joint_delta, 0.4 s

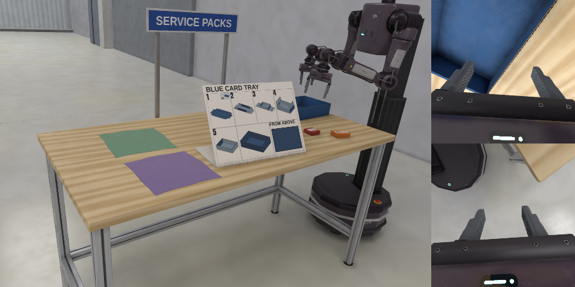R joints -9 18 -21 122 41 -111 -95, 361 -201 116, 0 0 -100, 99 -17 0, 60. L joints 4 0 -8 108 -7 -104 -115, 478 171 136, 15 1 -99, -76 64 -11, 96. Torso joints 845. Base. Camera 1350 1860 533, -18 -91 -37, -98 17 7

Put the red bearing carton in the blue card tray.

R499499503499501500496500 L501501497499500500503500 B491542470
